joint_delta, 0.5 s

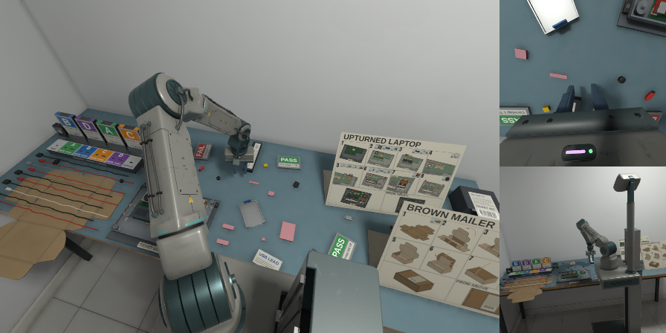R joints 54 57 -37 98 49 43 -42, 153 -522 70, 0 1 -100, 96 27 0, 32. Torso joints 606. Base. Head -74 49. Camera -55 75 815, 18 -64 -75, -96 -27 0

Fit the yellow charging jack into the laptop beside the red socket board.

R650605512267452584442500 B500500500
